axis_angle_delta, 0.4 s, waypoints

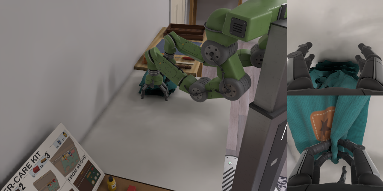R 502 157 88, 12 12 -98, -69 -70 -17, 1, tips 18 -10 144, 18 7 143, -18 9 143, -18 -9 143. L 429 283 56, 0 0 -100, 71 71 0, 121, tips 18 69 147, 18 -68 147, -18 -68 147, -18 68 147. Base. Camera -579 984 916, 70 -43 -57, -56 -83 -5

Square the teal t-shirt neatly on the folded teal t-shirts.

right position: -0.3 -0.3 -0.4; rotation: -0.71 0.70 0.00 6.4; gripper: 0.0; thumb: 0.0 1.9 -0.9; index: 0.0 -2.6 -1.5; middle: 0.0 -2.8 -1.6; ring: 0.0 2.8 -1.6
left position: 0.0 0.0 0.0; gripper: 12.0; thumb: 0.0 -0.1 0.0; index: 0.0 0.0 0.0; middle: 0.0 0.0 0.0; ring: 0.0 0.0 0.0
base: 0.0 0.0 0.0
